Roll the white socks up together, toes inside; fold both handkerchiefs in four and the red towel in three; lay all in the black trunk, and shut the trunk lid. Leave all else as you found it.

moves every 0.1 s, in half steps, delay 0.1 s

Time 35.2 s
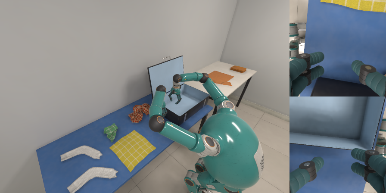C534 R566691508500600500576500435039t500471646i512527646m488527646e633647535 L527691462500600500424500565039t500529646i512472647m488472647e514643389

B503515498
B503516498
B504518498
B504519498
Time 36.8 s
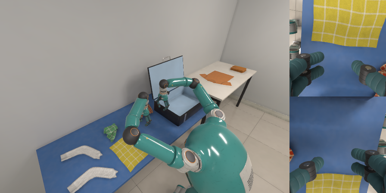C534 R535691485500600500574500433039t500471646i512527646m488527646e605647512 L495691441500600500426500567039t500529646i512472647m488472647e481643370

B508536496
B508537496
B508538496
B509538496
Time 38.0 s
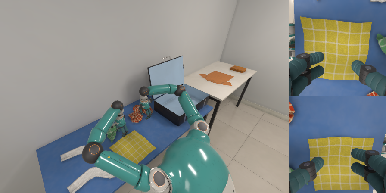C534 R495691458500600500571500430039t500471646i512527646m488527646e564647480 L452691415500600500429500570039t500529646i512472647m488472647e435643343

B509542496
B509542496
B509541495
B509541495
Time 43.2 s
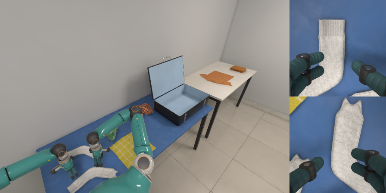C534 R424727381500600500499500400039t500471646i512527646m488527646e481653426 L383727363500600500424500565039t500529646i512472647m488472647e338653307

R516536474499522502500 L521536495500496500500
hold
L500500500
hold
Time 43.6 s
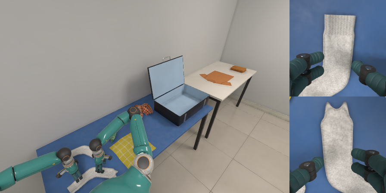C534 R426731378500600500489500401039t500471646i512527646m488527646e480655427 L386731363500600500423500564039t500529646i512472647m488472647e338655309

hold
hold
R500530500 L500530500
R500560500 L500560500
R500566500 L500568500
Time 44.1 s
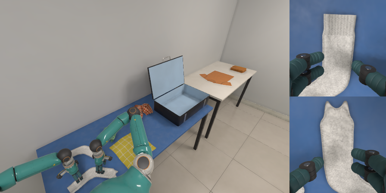C534 R426736378500600500489500401039t500471646i512527646m488527646e479656427 L386736363500600500423500564039t500529646i512472647m488472647e338656309

R499556502e485528503 L499556502
R500546500e487522502 L500544500
R500538500e488520501 L500538500
R500534500 L500534500e499512506
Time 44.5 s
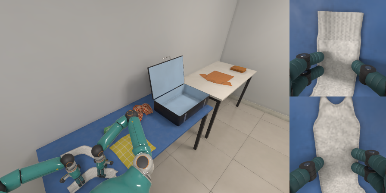C534 R426748378500600500489500401039t500471646i512527646m488527646e475664428 L386748363500600500423500564039t500529646i512472647m488472647e337664313

R500530500 L500530500
R502520501i500501501m500501501 L500518500
R501520503501500498500m500502501
Ri500503502 L497518501
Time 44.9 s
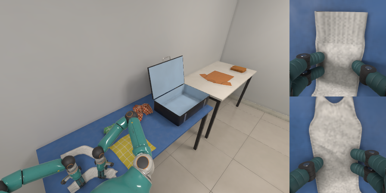C534 R426750378499600500489500401039t500470645i512526645m488526645e475666428 L386750363500600501423499564039t500529645i512473646m488473646e338664314

Rm500503502
Rm500504502 Li500498501m500499501
Rt500502500i500504502 Lm500498501
R501508503 L498508499
R501500503t500504500i500499502m500499502 L498500499t500496500i500502501m500502501
R501498503t500505500i500497501m500497501 L500498500t500495500i500503501m500504501
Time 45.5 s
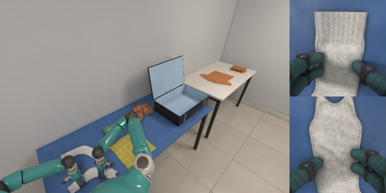C534 R426750378500600500489500401038t500471645i512527646m488527646e475665428 L386750363500600500423500564039t500529645i512472646m488472646e338664313

Rt500505500i500496500m500495500 Lt500495500i500504500
Rt500505500i500495500m500494500 L500500500t500495500i500505500m500505500
Rt500505500i500495500m500494500 Lt500495500i500505500m500506500
R500500500t500505500i500495500m500495500 Lt500495500i500505500m500506500
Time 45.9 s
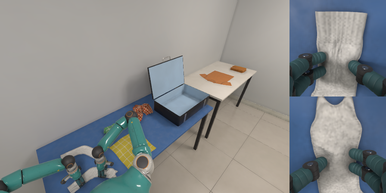C534 R426749378500600500489500401028t500477645i512523647m488522647e475665428 L386750363500600500423500564028t500522645i512477646m488477647e338664313

Rt500505500i500495500m500494500 Lt500495500i500505500m500505500
Rt500505500i500495500m500495500 Lt500495500i500505500m500506500
Rt500505500i500495500m500494500 Lt500495500i500505500m500506500
Rt500505500i500495500m500494500 Lt500495500i500505500m500506500
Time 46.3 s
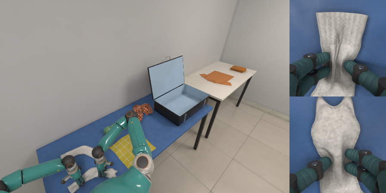C534 R426749378500600500489500401017t500483645i512518647m488516647e475665428 L386750363500600500423500564018t500517645i512482646m488482647e338664313

Rt500505500i500495500m500494500 Lt500495500i500505500m500506500
Rt500505500i500495500m500494500 Lt500495500i500505500m500506500
Rt500505500i500495500m500494499 Lt500495500i500505500m500506499
Rt500505500i500495500m500494499 Lt500495500i500505500m500506499
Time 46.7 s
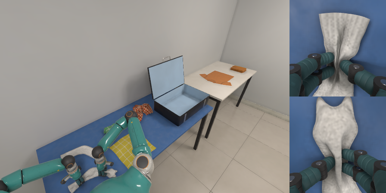C534 R426749378500600500489500401004t500489645i512511647m488510647e475665428 L386750363500600500423500564004t500511646i512488647m488490647e338664313

Rt500505500i500495500m500494500 Lt500495500i500505500m500506500
Rt500506500i500494500m500494500 Lt500494500i500505500m500506500
Rt500502499i500493499m500493499 Lt500493499i500506499m500507499
Ri500492499m500497499 Lt500498499i500507500m500503499
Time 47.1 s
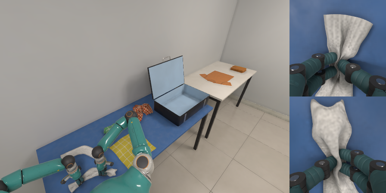C534 R426749378500600500489500401000t500491647i512508648m488507648e475665428 L386749363500600500423500564000t500508647i512492647m488492648e338664313

Rt500510495i500492496m500491496 Li500507499
Rt500524488i500484491m500482491 Lt500495498i500503499m500505498
Rt500534479i500476486m500473485 Lt500482492i500511494m500514494
Rt500536475i500473483m500471482 Lt500470483i500520488m500523488
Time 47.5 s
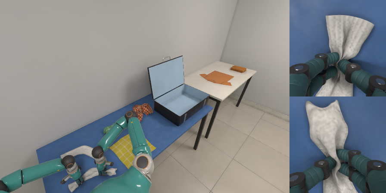C534 R426749378500600500489500401000t500491646i512506647m488506648e475665428 L386749363500600500423500564000t500509647i512494648m488493648e338664313

Rt500535476 Lt500464475i500527483m500530482
Ri500473484
Rm500472483
Lm500529483
hold
R499496502 L497498501
R490472511 L490472511
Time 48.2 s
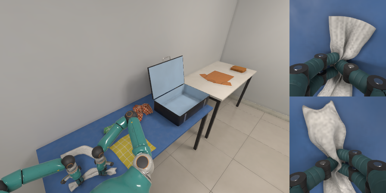C534 R426749378500600500489500401000t500493646i512506647m488505647e475665428 L386749363500600500423500564000t500505646i512495647m488494648e338664313

R482444522 L479446523
R475438530500502500500 L474438532
R472448533498508499500 L471448539500502500500
R466466539500514500500e503480495 L463466549500504500500
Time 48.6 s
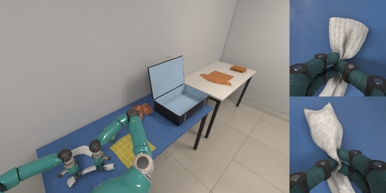C534 R422739383500600500488500401000t500493646i512506647m488505647e478661428 L382739368500600500423500564000t500505646i512495647m488494648e338660312

R462482543500518500500 L458482559500506500500
R459496549500524500500 L452496565500506500500
R458504550500528500500 L450504571500506500500e517512536
R455506551500528500500 L449506572502506501500
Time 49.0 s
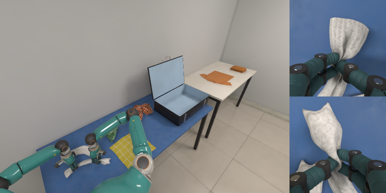C534 R413735393500600500473500404000t500493646i512506647m488505647e477659427 L373736381501600500426501567000t500505646i512495647m488494648e340661315

R455506551502528501500 L449504572502506501500
R456508549502528501500 L449506572502506501500
R456506549502528501500 L449506572501506503500
R457506552500528500500 L449506572501506503500
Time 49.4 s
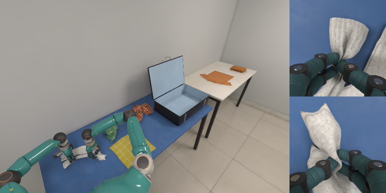C534 R402737405500600500451500413000t500493646i512506647m488505647e472662426 L360737399501600500430501571000t500505646i512495647m488494648e346667327

R458506550500528500500 L449506572502506501500
R461506545502524501500 L452504565502506501500
R466506539502522501500 L457504557501504503500
R474506532500518500500 L465502545501504503500
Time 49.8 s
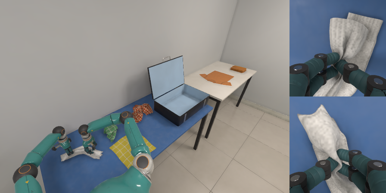C534 R394737414500600500438500422000t500493646i512506647m488505647e467664425 L352738411501600499433501574000t500505646i512495647m488494648e354672336

R486504518500510500500 L480502526
hold
R500500500
hold
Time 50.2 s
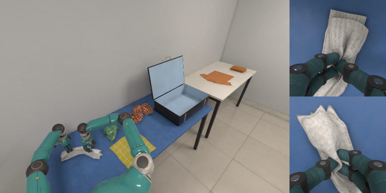C534 R391738417500600499433499426000t500493646i512506647m488505647e464665424 L349739416500600499435501576000t500505646i512495647m488494648e362676343

hold
hold
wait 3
R501520498501504498500 L497518501500500500500
R501538498501506498500e492508498 L497536501500502500500
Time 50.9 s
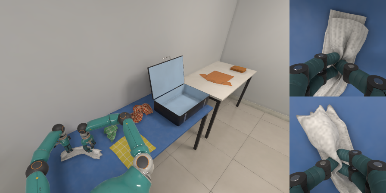C534 R391738417500600500433500426000t500493646i512506647m488505647e464665424 L348739416500600500435500576000t500505646i512495647m488494648e362676343

R501548498500506500500e491516500 L498548499500504500500
R501544498502506501500 L496542498502504501500
R502530496 L496526498
R501510498500502500500
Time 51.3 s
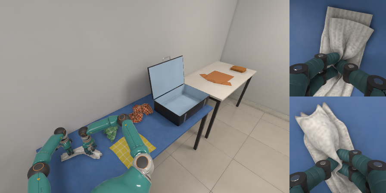C534 R391747417500600500429500429000t500493646i512506647m488505647e463669424 L349748416500600500437500578000t500505646i512495647m488494648e361680343

L497502501
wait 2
Rt500533477i500474484 Lt500467476i500526484m500528483
Rt500522486i500484491m500483490 Lt500479485i500515490m500517489
Rt500498496i500505497m500505497 Lt500503496i500494497m500496497
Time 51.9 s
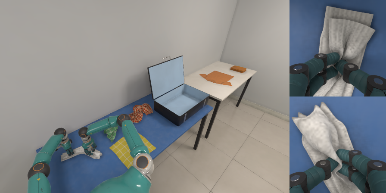C534 R391748417500600500429500430000t500493646i512506647m488505647e462669424 L349748416500600500437500578000t500505646i512495647m488494648e361681343

Rt500480500i500520500m500521500 Lt500522500i500479500m500480499
Rt500477500i500523500m500523500 Lt500525501i500477501m500478500
Rt500480501i500519501m500520500 Lt500521502m500480501
Rt500492500i500508500m500508500 Lt500508500i500492500m500492500
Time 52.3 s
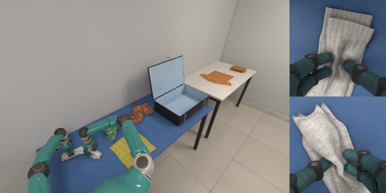C534 R391748417500600500429500430032t500474645i512524646m488524647e462669424 L348748416500600500437500577032t500526645i512476646m488476646e361681343

Rt500499500i500502500m500502500 Lt500501500i500498500m500498500
R500494500 L500492500m500501500
R500460500500496500500 L499458497
R501426498500492500500t500502500i500497500m500497500 L499424493
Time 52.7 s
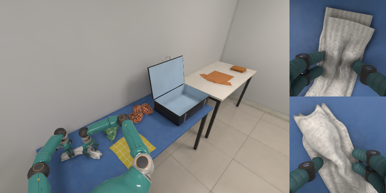C534 R391747417500600500429500430041t500471645i512529646m488529646e463668424 L348747416500600500437500577041t500529646i512472646m488471646e361679342

R501426498500480500500t500506499i500495499m500495499 L500420482
R504448500500468500500t500502500i500498500m500498500 L501434471500498500500
R504470502500456500500t500508498i500494499m500494499 L499450463
R505484503498446499500t500499501i500501501m500501501 L498462456498498499500
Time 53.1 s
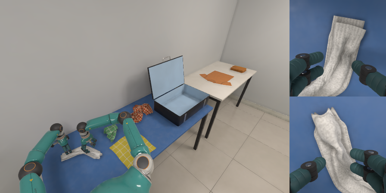C534 R392734417500600500440500420034t500474645i512525646m488525646e465663424 L348733412499600501436499577040t500529646i512472646m488472646e356671338

R506492501498442499500 L499468450498496499500
R506492501500440500500 L499468450e465466450
R506492501500440500500i500501500m500501500 L499468450e469466455
R506492501500440500500t500499500 L499470450498498499500
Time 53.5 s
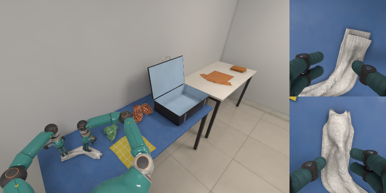C534 R393731417500600500477500403035t500474645i512526647m488526647e467663425 L348725402499600500435499576040t500529646i512472646m488472646e348663328

R506492501501440498500 L498470452501496498500
R508496502499440497500 L498470452
R505492503498440499500 L498466452498498499500
R505492503500442500500 L499468450498496499500
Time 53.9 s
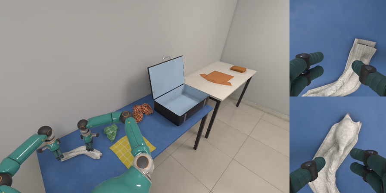C534 R395729417500600500522500402036t500473646i512526647m488526647e468663425 L347718392500600501433499575040t500529646i512472646m488472646e342658317

R508492502500442500500 L499468450
R506492501500440500500 L499468450500498500500
R506492501500440500500 L498470452498498499500
R506492501500440500500 L498468452498496499500
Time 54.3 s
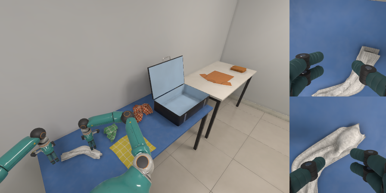C534 R396727418500600500562500421036t500473646i512526647m488526647e470664426 L347711381500600501432499573040t500529646i512472646m488472646e338654307

R506492501498440499500e504496500 L498468452
R506494501498444499500 L499470454500498500500e494482456
R504496502500464500500 L500482470
hold
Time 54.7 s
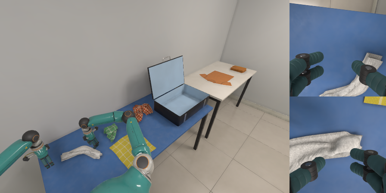C534 R397726418500600500591500458036t500473646i512526647m488526647e471663426 L347703370500600501430499572040t500529646i512472646m488472646e336649295

L500504500
R500500500
R499504497
R496528495
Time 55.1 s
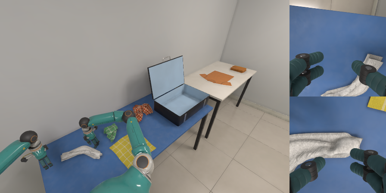C534 R397726418500600500592500460036t500473646i512526647m488526647e471663427 L347704369500600500430500572040t500529646i512472646m488472646e335650296

R492556494
R491566491
R491564491
R493556492
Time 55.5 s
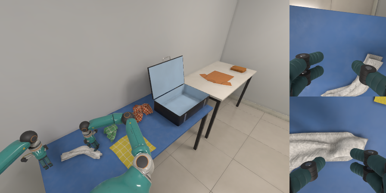C534 R396737417500600500592500460036t500473646i512526647m488526647e468669427 L347704369500600500430500572040t500529646i512472646m488472646e335650296

R496550495
R498544499
R500538500
R500522500
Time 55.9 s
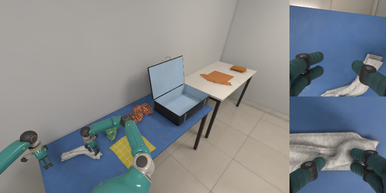C534 R395747416500600500592500460036t500473645i512526647m488526647e467675427 L347704369500600500430500572040t500529646i512472646m488472646e335650296

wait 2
R500504500
Rt500504500i500496500m500496500
R500504500t500505500i500495500m500495500
hold
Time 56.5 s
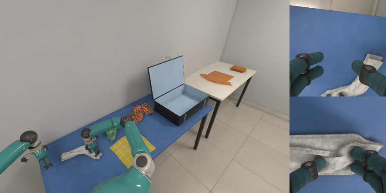C534 R395749416500600500592500460033t500475645i512524646m488524647e467675427 L347704369500600500430500572040t500529646i512472646m488472646e335650296

Rt500505500i500495500m500495500
Rt500505500i500495500m500495500
Rt500505500i500495500m500495500
Rt500505500i500495500m500495500
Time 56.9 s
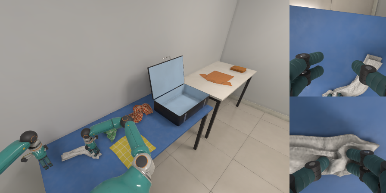C534 R395749416499600500592500460023t500480645i512520646m488520646e467675427 L347704369500600500430500572040t500529646i512472646m488472646e335650296

Rt500505500i500495500m500495500
Rt500505500i500495500m500495500
Rt500505500i500495500m500495500
Rt500505500i500495500m500495500
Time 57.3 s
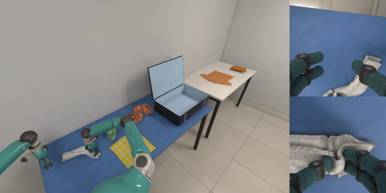C534 R395749416499600500592500460013t500485645i512515647m488515647e467675427 L347704369500600500430500572040t500529646i512472646m488472646e335650296

Rt500505500i500495500m500495500
Rt500506500i500495500m500494500
Rt500504500i500494500m500494500
Rt500500499i500494499m500493499
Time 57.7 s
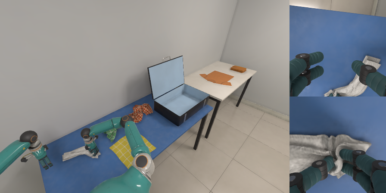C534 R395749416499600500592501460005t500488646i512510647m488511648e467675427 L347703369500600500430500572040t500529646i512472646m488472646e335650296

Rt500500499i500493499m500492499
Ri500493499m500492499
R502506501m500497498
Rt500509496i500494497m500493496
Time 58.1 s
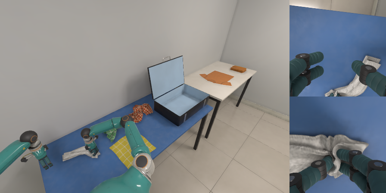C534 R395749416499600500592500460003t500486646i512505648m488507647e467675427 L347703369500600500430500572040t500529646i512472646m488472646e335650296

Rt500522490i500485492m500483492
Rt500532481i500477486m500474486
Rt500534478i500475484m500473484
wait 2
Rt500532479
hold
R499502502502500501500
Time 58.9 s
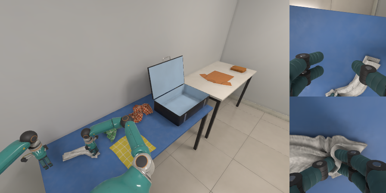C534 R395749416499600500592500460000t500489645i512503646m488505646e467675427 L347703369500600500430500572040t500529646i512472646m488472646e335650296

R485488508509500521500
R469472516519500541500
R464462517522500552500
R468462515524500553500
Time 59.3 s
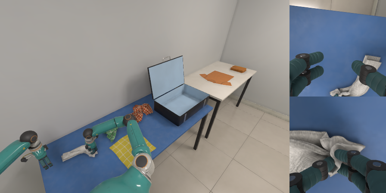C534 R390745418480597509589522461000t500489645i512503646m488504646e471674428 L347704369500600500430500572040t500529646i512472646m488472646e335650296

R473468513524500553500i500476486
R477472510524500553500
R479476509522500552500
R483480507522498552500
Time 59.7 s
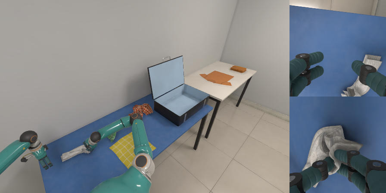C534 R383738421444579525573561468000t500489645i512503646m488504646e483674431 L347703369500600500430500572040t500529646i512472646m488472646e335650296

R488488505522498550500
R494496503518500543500e534558504
R503506499512500529500m500475486
R509514491506498514500e522554498
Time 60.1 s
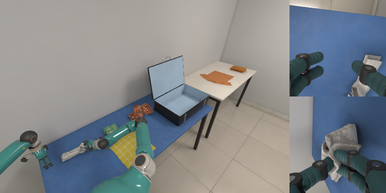C534 R381736422422552534547585479000t500489645i512502645m488503645e492687433 L347704369500600500430500572040t500529646i512472646m488472646e335650296

R514520491e531590492
R527528492498502495500e534578491
R540534487496502487500e525526495
R542536484492500480500
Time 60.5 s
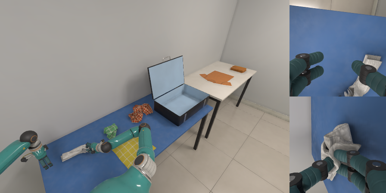C534 R387741419423554534550584478000t500489645i512502645m488503646e498699432 L347703369500600501430500572040t500529646i512472646m488472646e335649296

R538540484490500477500
R523526490493500483500t500525485i500484490m500483490
Rt500508495i500501497m500499497
Rt500494500i500513501m500513501
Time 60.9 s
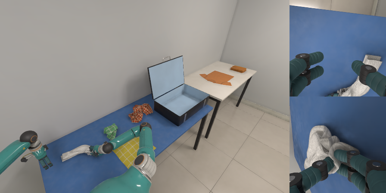C534 R392747417430564531559577474000t500489645i512503645m488504646e499697432 L347704369500600500430500572040t500529646i512472646m488472646e335650296

Rt500491501i500515502m500514501
Rt500491501i500515502m500514501
Ri500508501m500507501
Rt500499500
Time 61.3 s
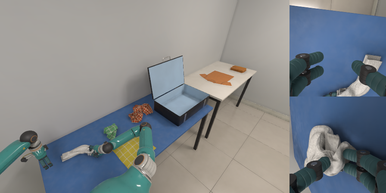C534 R392746417430564531559577475019t500481645i512517646m488517646e499697432 L347703369500600500430500572040t500529646i512472646m488472646e335650296

R503504499499500497500t500497500i500507500m500507500
R511498497493500483500t500494500i500512500m500511500
R519490494484500465500i500512500m500512500
R517480493480500456500i500511501m500510501
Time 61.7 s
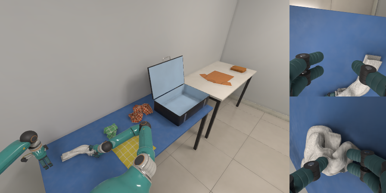C534 R395746416438574527568567471033t500475645i512525646m488526646e497692433 L347704369500600500430500572040t500529646i512472646m488472646e335650296

R507470495480500456500m500501500
R493464501480500456500t500503499i500499500m500497500
R483462507480500456500t500507498i500494499m500494499e423454492
R467462512481496454500t500504499m500496499e407456483
